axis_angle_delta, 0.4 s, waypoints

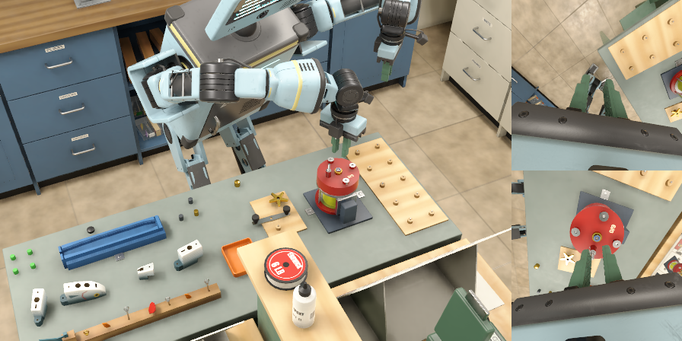R 506 8 206, 0 0 -100, 97 25 0, 19. L 368 328 220, 0 0 -100, 47 -88 0, 23. Base. Camera 1382 -946 1424, -56 43 -71, 62 78 -2

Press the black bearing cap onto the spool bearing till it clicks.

right position: 0.0 0.0 0.0
left position: 0.0 0.0 0.0
base: -1.4 -1.9 -6.8
